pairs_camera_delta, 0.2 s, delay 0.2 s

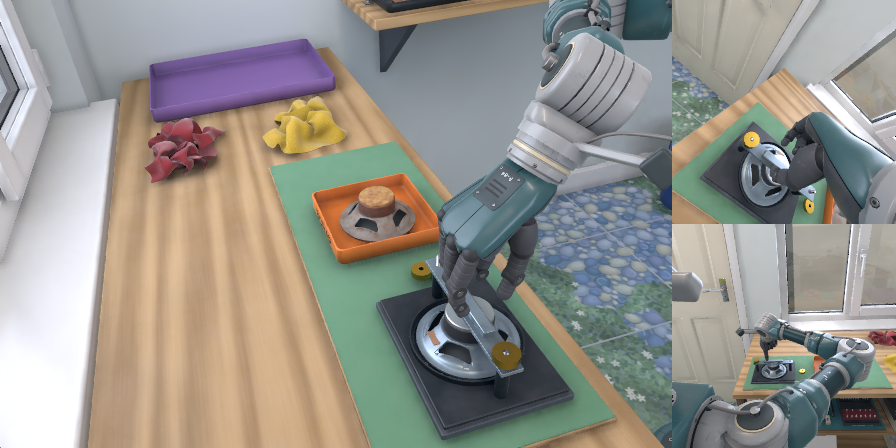R 150 74 563, 7 80 59, -91 30 -29, 21, tips 15 22 125, 15 72 125, 7 43 74, -10 40 66, -22 39 59. Camera 521, -8 -80 -59

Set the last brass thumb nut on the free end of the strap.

position x=-26 y=-45 z=+80 rotation rx=+0.4 ry=+3.2 rz=+2.8 grip=+1 thumb thumb_x=+0 thumb_y=+0 thumb_z=+0 index index_x=+0 index_y=+0 index_z=+0 middle middle_x=+0 middle_y=+0 middle_z=-1 ring ring_x=+0 ring_y=+0 ring_z=+0 little little_x=+0 little_y=+0 little_z=+0
